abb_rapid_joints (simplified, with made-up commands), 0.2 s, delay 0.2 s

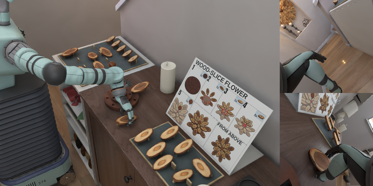R joints 43 103 -54 98 -148 98 -104, 401 -626 838, -16 -6 -99, 4 -100 6, 54, tips 13 7 104, 18 73 105, 4 74 105. L joints -52 31 53 134 100 -68 -4, 179 490 809, 0 0 -100, -100 0 0, 81, tips 13 10 103, 18 -89 104, 3 -90 105. Torso joints 164. Base. Camera -77 -1558 1816, 40 67 -62, 85 -52 -1
T_ROB_R: MoveAbsJ [43.4,103.2,-53.7,98.1,-148.5,98.2,-104.3], v10, fine, tool0;
T_ROB_R: g_MoveTo 54.2;
T_ROB_R: Set_thumb [12.5,6.8,104.3];
T_ROB_R: Set_index [17.6,73.2,105.3];
T_ROB_R: Set_middle [3.7,74.0,105.0];
T_ROB_L: MoveAbsJ [-52.3,31.0,53.4,134.0,100.5,-68.4,-4.2], v10, fine, tool0;
T_ROB_L: g_MoveTo 80.6;
T_ROB_L: Set_thumb [12.7,10.4,103.3];
T_ROB_L: Set_index [17.8,-89.1,104.3];
T_ROB_L: Set_middle [3.4,-89.5,105.2];
Set_torso [164.0];
Set_base [0.0,0.0,0.0];

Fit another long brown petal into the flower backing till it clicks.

T_ROB_R: g_MoveTo 35.2;
T_ROB_R: Set_thumb [13.0,19.3,103.3];
T_ROB_R: Set_index [17.7,65.1,104.8];
T_ROB_R: Set_middle [3.7,69.0,105.0];
T_ROB_L: Set_thumb [12.7,10.3,103.3];
Set_base [0.1,0.1,0.0];
